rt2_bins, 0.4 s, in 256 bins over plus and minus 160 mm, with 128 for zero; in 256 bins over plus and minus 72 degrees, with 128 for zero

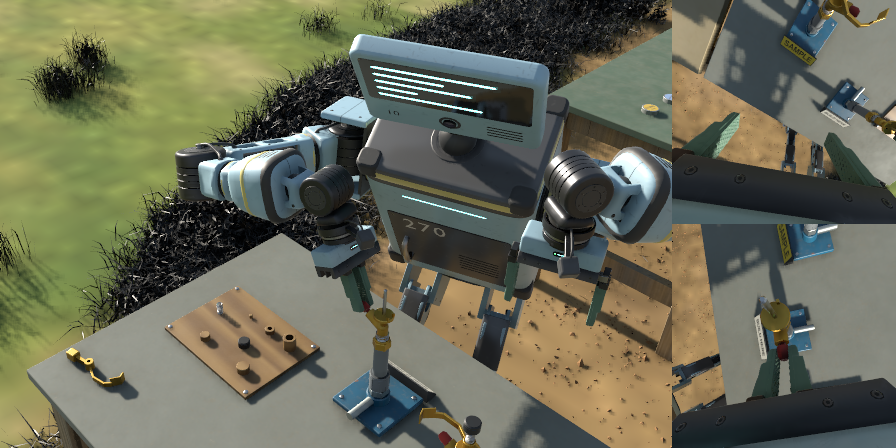R 441 -50 1032, 13 40 -91, 95 -32 0, 13. L 460 257 1165, 0 0 -100, 0 -100 0, 110. Base. Camera 1371 335 1914, -74 -35 -58, -44 90 2

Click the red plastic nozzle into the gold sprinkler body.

0 127 125 130 128 129 129 202 128 128 128 128 128 128 0 128 128 128
